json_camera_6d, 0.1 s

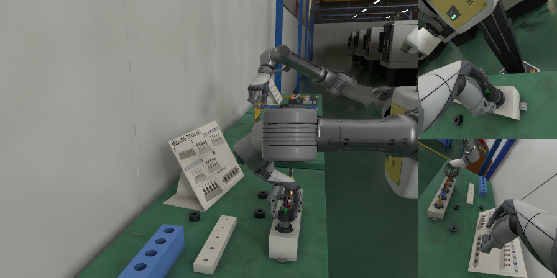R 218 -133 1566, 2 97 25, -65 20 -73, 8, tips 17 34 123, 18 68 124, 7 47 80, -11 43 71. L 227 223 1099, 2 97 25, -94 10 -31, 44, tips 14 -21 134, 26 -81 135, 7 -81 135, -11 -44 71. Base. Camera 627, -2 -97 -25
{"right": {"position": [0.218, -0.133, 1.566], "rotation": [0.761, 0.146, -0.632, -0.648, 0.204, -0.733], "gripper": 0.008, "thumb": [0.017, 0.034, 0.123], "index": [0.018, 0.068, 0.124], "middle": [0.007, 0.047, 0.080], "ring": [-0.011, 0.043, 0.071]}, "left": {"position": [0.227, 0.223, 1.099], "rotation": [0.328, 0.228, -0.917, -0.945, 0.100, -0.313], "gripper": 0.044, "thumb": [0.014, -0.021, 0.134], "index": [0.026, -0.081, 0.135], "middle": [0.007, -0.081, 0.135], "ring": [-0.011, -0.044, 0.071]}, "base": [0.000, 0.000, 0.000]}

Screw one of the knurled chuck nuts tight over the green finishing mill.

{"right": {"position": [0.219, -0.133, 1.565], "rotation": [0.761, 0.147, -0.632, -0.648, 0.205, -0.733], "gripper": 0.008, "thumb": [0.017, 0.033, 0.123], "index": [0.018, 0.068, 0.124], "middle": [0.007, 0.047, 0.080], "ring": [-0.011, 0.043, 0.071]}, "left": {"position": [0.227, 0.223, 1.098], "rotation": [0.644, 0.174, -0.745, -0.764, 0.176, -0.620], "gripper": 0.037, "thumb": [0.015, -0.026, 0.134], "index": [0.026, -0.076, 0.135], "middle": [0.007, -0.076, 0.135], "ring": [-0.011, -0.044, 0.071]}, "base": [0.000, 0.000, 0.000]}
